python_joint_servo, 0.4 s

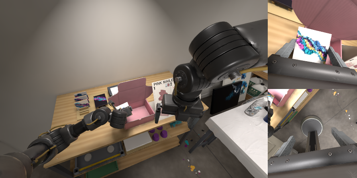R joints 118 16 -96 130 -73 22 -153, 374 -97 382, 0 0 -100, 0 -100 0, 110. L joints 32 24 -51 111 -41 -89 -53, 557 152 148, 71 10 -70, 43 -85 31, 95. Torso joints 892. Base. Camera 132 13 754, 73 11 -68, 16 -99 0
right.servo_j([2.067, 0.275, -1.667, 2.276, -1.283, 0.388, -2.678])
right.gripper.move(0.110)
left.servo_j([0.565, 0.415, -0.894, 1.944, -0.720, -1.559, -0.924])
left.gripper.move(0.095)
torso.move(0.892)
base.move(0.000, 0.000, 0.000)

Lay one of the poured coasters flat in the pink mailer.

right.servo_j([2.068, 0.271, -1.665, 2.276, -1.282, 0.388, -2.674])
left.servo_j([0.720, 0.172, -0.980, 1.579, -0.915, -1.600, -1.269])
left.gripper.move(0.085)
